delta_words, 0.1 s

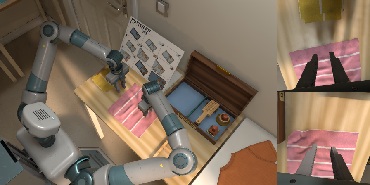R 28 1163 579, -5 100 5, -70 0 -71, 36. L -128 1163 735, 4 100 -5, 70 0 71, 31. Base. Camera 1259, -2 85 52, 100 2 0

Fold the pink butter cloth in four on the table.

R right 3 down 14 near 1 ccw 1 close 5 L down 14 near 3 tipaway 0 B500500500
